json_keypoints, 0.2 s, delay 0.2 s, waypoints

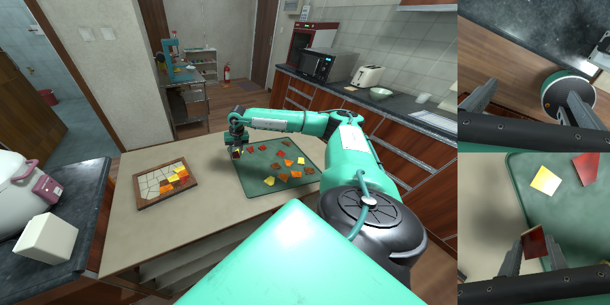R 553 -428 905, 0 -1 -100, -49 -87 1, 36. L 498 464 1057, 0 0 -100, 0 -100 0, 110. Base. Head -37 42. Camera 120 -51 1429, 59 -45 -67, -61 -79 0
{"right": {"points": [552.6, -427.4, 1025.2, 566.6, -403.6, 905.0, 539.0, -452.8, 905.3]}, "left": {"points": [498.2, 463.8, 1177.1, 498.2, 398.7, 1057.1, 498.0, 528.7, 1057.1]}, "base": [0.0, 0.0, 0.000], "head": [-0.654, 0.736]}

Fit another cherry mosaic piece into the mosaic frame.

{"right": {"points": [589.0, -340.3, 1026.6, 606.4, -324.3, 906.6, 572.2, -356.3, 906.5]}, "left": {"points": [497.9, 463.9, 1177.2, 498.0, 398.7, 1057.2, 497.8, 528.7, 1057.1]}, "base": [0.4, 0.2, 0.000], "head": [-0.642, 0.737]}
